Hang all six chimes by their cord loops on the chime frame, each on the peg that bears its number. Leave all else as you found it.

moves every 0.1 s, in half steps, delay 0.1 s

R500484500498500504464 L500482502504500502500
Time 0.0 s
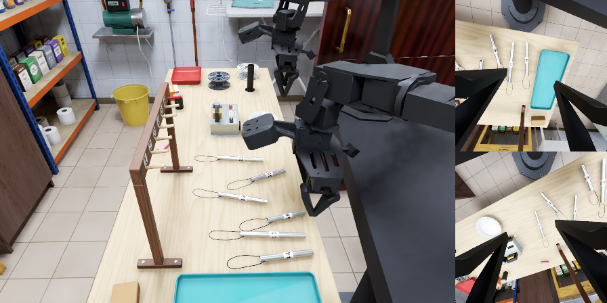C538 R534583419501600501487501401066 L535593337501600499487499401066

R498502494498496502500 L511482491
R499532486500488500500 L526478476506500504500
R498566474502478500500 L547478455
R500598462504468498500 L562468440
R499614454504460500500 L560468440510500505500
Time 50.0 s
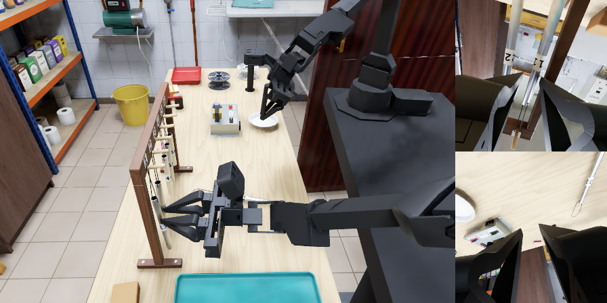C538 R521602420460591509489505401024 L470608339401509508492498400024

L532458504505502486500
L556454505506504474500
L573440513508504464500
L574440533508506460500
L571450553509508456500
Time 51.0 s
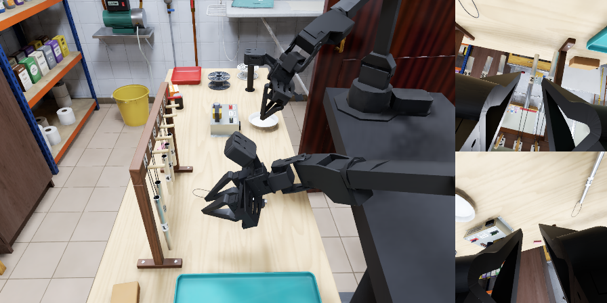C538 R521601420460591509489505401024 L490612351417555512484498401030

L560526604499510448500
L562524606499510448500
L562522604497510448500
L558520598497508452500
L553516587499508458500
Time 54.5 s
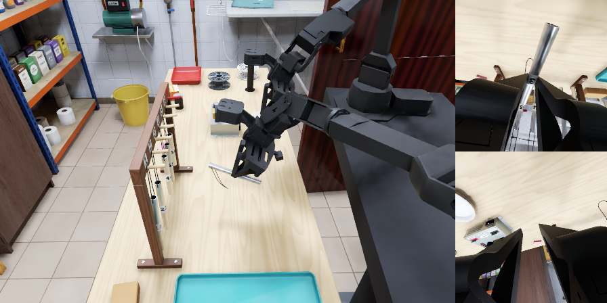C538 R521601420460591509489505401024 L502608372446583514477501403011

L461304453518498557500
L461308447520496557500
L463312444518496557500
L467324444517496555500
L471338448515498549500
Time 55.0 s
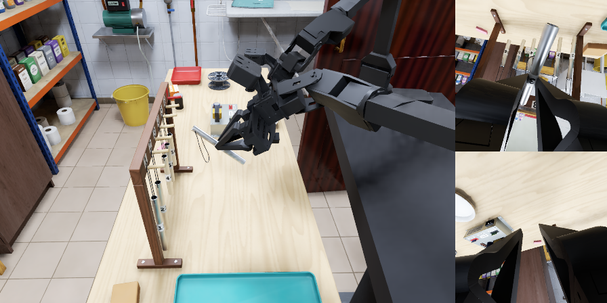C538 R521601420460591509489505401024 L495582364421560516480500402011

L479364459514498539500
L486392469512500527500
hold
L499434486
hold
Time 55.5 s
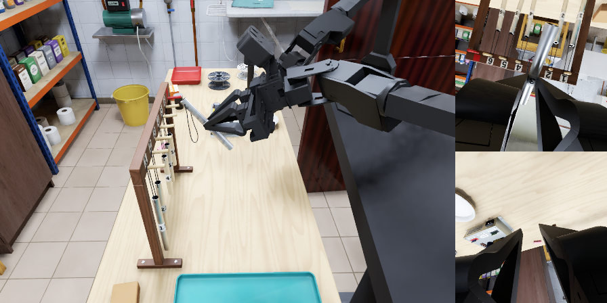C538 R521601420460591509489505401024 L491569358412544517481500402011

hold
L499448490
L486474497506500504500
L468502502504500502500
L454514505
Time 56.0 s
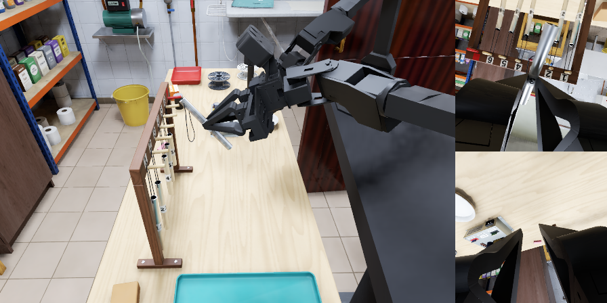C538 R521601420460591509489505401024 L490569358412544517481500402011

L443522507
L444512501
L448498495504500506500
L463486480505500510500
L480486469507498516500
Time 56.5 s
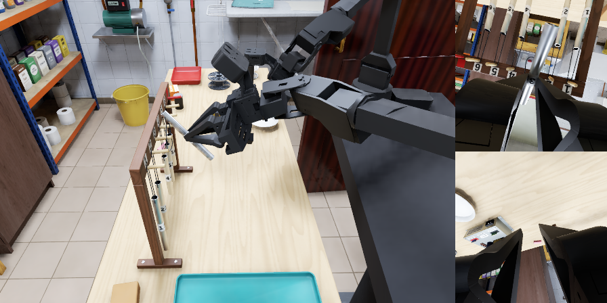C538 R521601420460591509489505401024 L481575358412544516481499402011

L488526469505496520500
L491558477502494526500
L491572489500492534500
L488586499498492538500
L485580509498494540500
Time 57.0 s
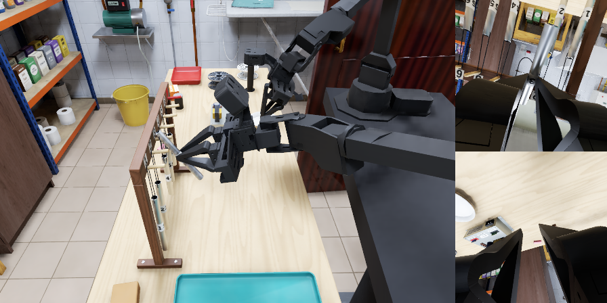C538 R521601420460591509489505401024 L478585354406531513487501401011

L481562517501496542500
L475552518501496542500
L471548518501496542500
L469540520501496542500
L469534520502496540500
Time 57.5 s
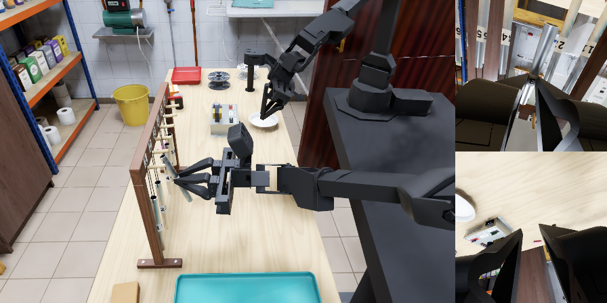C538 R521601420460591509489505401024 L474601356401507509491498400011

L475522516502496532500
L481508513503498524500
hold
hold
hold
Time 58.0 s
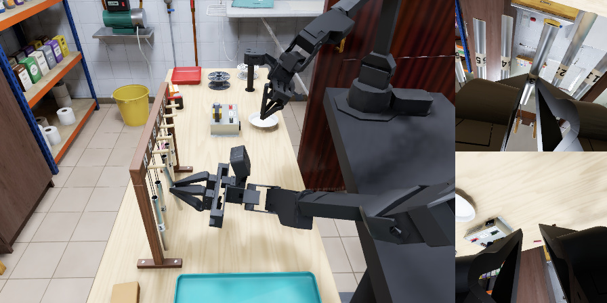C538 R521601420460591509489505401024 L471608358401492508493495400011

hold
L496478504504500504513
L496480502
L500478502
L510462503506500496500
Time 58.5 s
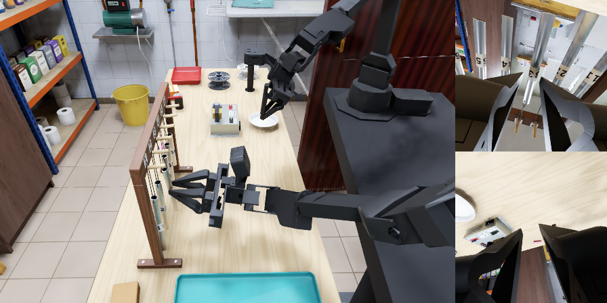C538 R521601420460591509489505401024 L471608358401492508493495400024

L526446502509502489500
L552440501509502477500
L574424499512504469500
L595422486510504467500
L610428467510506467500
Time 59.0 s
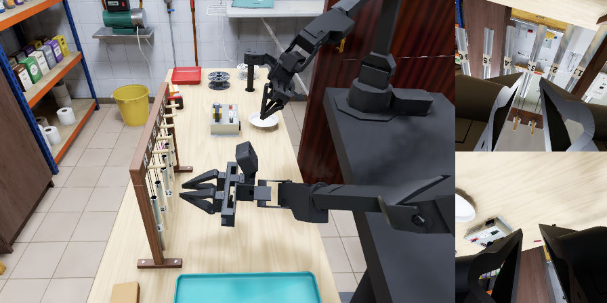C538 R521601420460591509489505401024 L478609357401506508492496400024

L620428447508508472500
L620426435509510477500
L612428435509510483500
L596432442509508487500
L571442458506506492500
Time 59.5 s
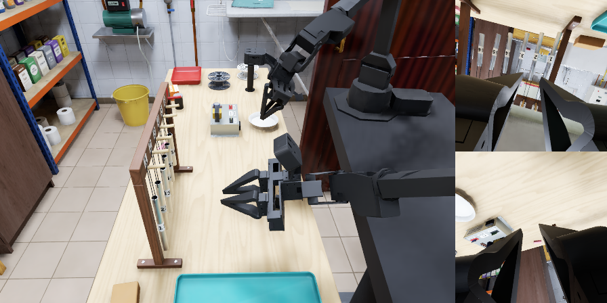C538 R521601420460591509489505401024 L500603346404526512487498401024

L546452475506506496500
L525458488
L512462495
hold
hold
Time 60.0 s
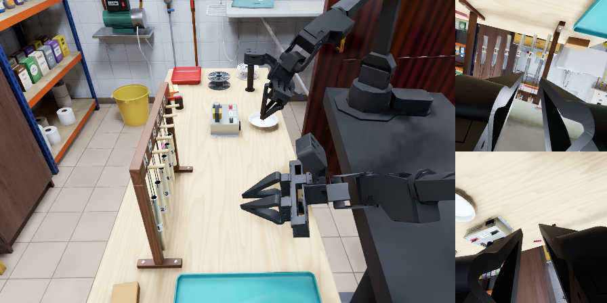C538 R521601420460591509489505401024 L507601342405529514485498401024

hold
hold
hold
hold
hold
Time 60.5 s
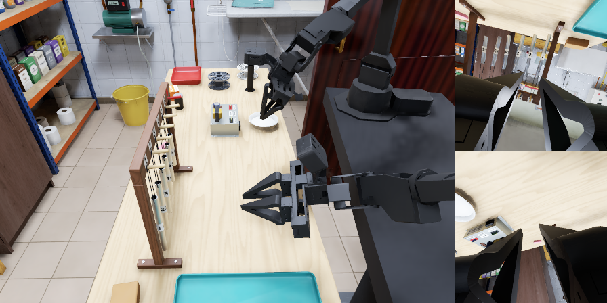C538 R521601420460591509489505401024 L507601342406529514484498401024

hold
hold
hold
hold
hold
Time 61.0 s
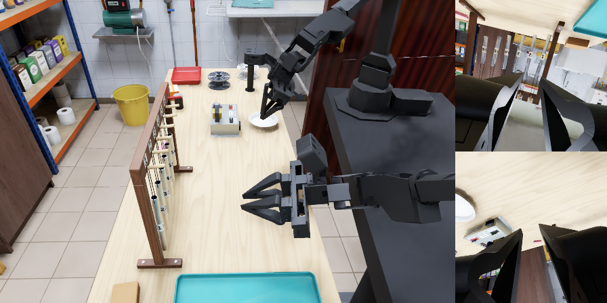C538 R521601420460591509489505401024 L507601342406530514484498401024

hold
hold
hold
hold
hold
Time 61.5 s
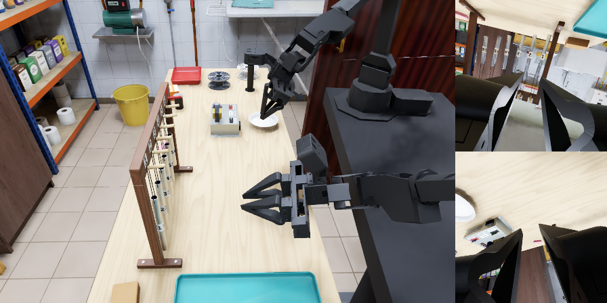C538 R521601420460591509489505401024 L507601342406530514484498401024

hold
hold
hold
hold
hold
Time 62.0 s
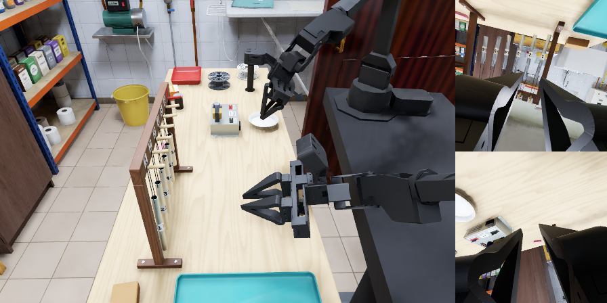C538 R521601420460591509489505401024 L507601342406530514484498401024

hold
hold
